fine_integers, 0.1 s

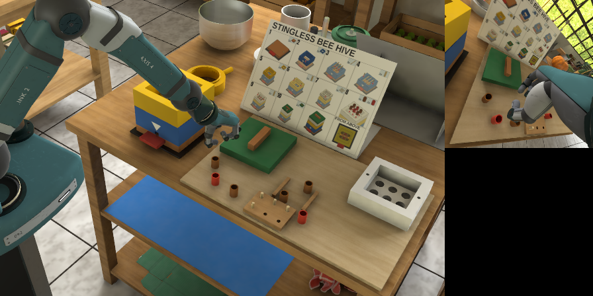R 327 506 132, -1 1 -100, 50 86 0, 11, tips 17 27 106, 18 62 107, 6 44 74. Base. Camera 850 -429 1053, -37 66 -66, 86 52 4
32742,50576,13211,-8157,-30255,-108,1111,1706,2680,10602,1792,6215,10705,639,4366,7377,0,0,0

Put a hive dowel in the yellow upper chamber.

37751,48182,10893,-9495,-29953,-69,511,1806,3280,10402,1892,5715,10505,639,4366,7177,-17,0,3
